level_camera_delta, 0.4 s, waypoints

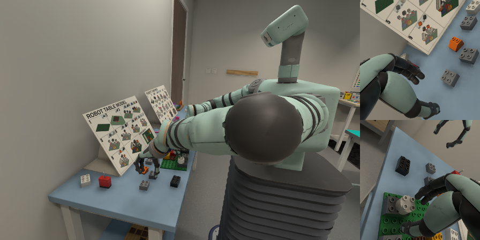R 32 412 704, 3 100 -1, -64 1 -77, 43, tips 13 11 105, 19 66 105, 3 67 105. L -93 374 490, 0 100 0, 88 -1 -47, 46, tips 13 -9 104, 18 -68 105, 3 -68 105. Base. Camera 483, 2 33 94, 100 -5 0

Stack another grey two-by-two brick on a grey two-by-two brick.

R523473651501530501503t500498500i499502500m500501500 L474530657501478500501t500501500i500500500m500500500 B500500500
